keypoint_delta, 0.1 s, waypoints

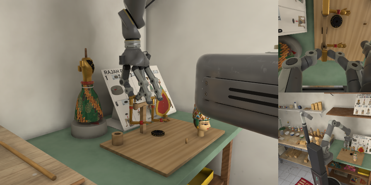R -18 162 806, 3 100 3, 74 -1 -67, 11, tips 0 -18 176, 30 98 175, 0 16 178, -30 97 175. Base. Camera 347, 0 19 98, 100 0 0

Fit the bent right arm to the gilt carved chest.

R459447495507500491495500508t500509496i500497501m500487494r500498501 B500500500
